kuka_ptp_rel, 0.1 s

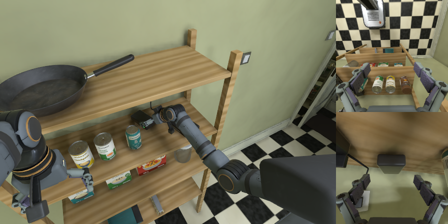R joints 48 -15 58 1 -56 -14, 788 -25 61, 74 28 -62, -35 94 0, 106. L joints 4 145 111 144 -77 12, 402 338 272, 0 0 -100, 0 100 0, 106. Torso joints 886. Camera 115 210 709, 67 -35 -65, -46 -89 -1

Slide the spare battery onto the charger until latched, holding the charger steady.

R: PTP_REL {A1 0.09, A2 0.13, A3 -0.14, A4 0.15, A5 0.06, A6 -0.06}
